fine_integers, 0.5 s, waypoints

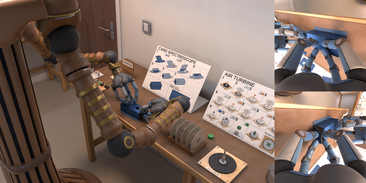R 510 -254 57, -6 80 -59, 67 47 57, 22, tips 0 -20 179, 21 0 179, 0 21 179, -21 0 179. L 502 -134 76, 4 -58 -82, -74 53 -41, 20, tips 0 19 177, 20 0 179, 0 -21 179, -20 -1 178. Base. Camera -346 -1121 978, 57 62 -54, 74 -68 -1
51020,-25354,5693,-8765,-23529,-11583,2176,0,-2048,17864,2113,9,17878,27,2088,17899,-2136,0,17893,50183,-13419,7623,11544,-25594,8378,1986,0,1887,17746,2050,40,17872,-21,-2059,17864,-2027,-73,17833,0,0,0

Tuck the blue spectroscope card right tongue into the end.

51386,-29074,5720,-9407,-25475,-8964,2049,0,-2062,17903,2083,-2,17948,7,2029,17926,-2017,48,17815,50120,-13482,6171,11534,-25620,8235,4771,0,4588,18643,2071,39,17880,-25,-2070,17862,-5841,37,18926,24,22,4
